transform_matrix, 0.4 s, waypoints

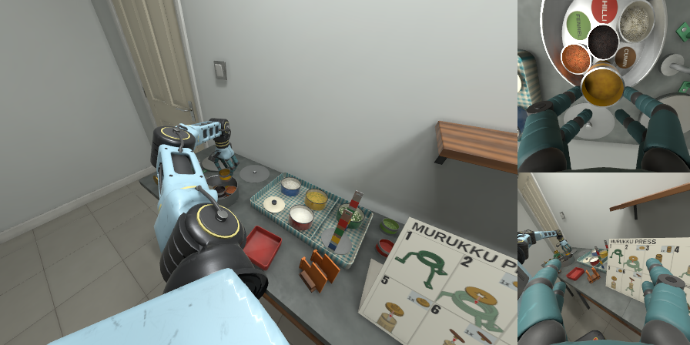R 359 -197 1148, 34 93 -15, 89 -37 -26, 112, tips 19 -66 131, 19 66 131, -19 66 131, -19 -66 131. L 223 771 917, 7 5 -100, -58 81 0, 50, tips 18 32 131, 19 -35 131, -19 -25 130, -19 24 130. Base. Head 66 36. Camera 86 81 1401, 32 74 -59, 92 -40 0
right matrix: 0.295 0.892 0.343 0.359 0.042 -0.371 0.928 -0.197 0.954 -0.259 -0.147 1.148; gripper: 0.112; thumb: 0.019 -0.066 0.131; index: 0.019 0.066 0.131; middle: -0.019 0.066 0.131; ring: -0.019 -0.066 0.131
left matrix: -0.810 -0.582 0.068 0.223 -0.580 0.813 0.046 0.771 -0.082 -0.002 -0.997 0.917; gripper: 0.050; thumb: 0.018 0.032 0.131; index: 0.019 -0.035 0.131; middle: -0.019 -0.025 0.130; ring: -0.019 0.024 0.130
base: 0.000 0.000 0.000
head: 1.158 0.632

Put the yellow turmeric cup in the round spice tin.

right matrix: 0.295 0.892 0.343 0.360 0.041 -0.371 0.928 -0.197 0.955 -0.259 -0.146 1.148
left matrix: -0.791 -0.610 0.039 0.228 -0.609 0.792 0.030 0.774 -0.049 0.000 -0.999 0.894; gripper: 0.034; thumb: 0.018 0.019 0.129; index: 0.019 -0.015 0.127; middle: -0.019 -0.013 0.127; ring: -0.019 0.013 0.127
head: 1.156 0.632
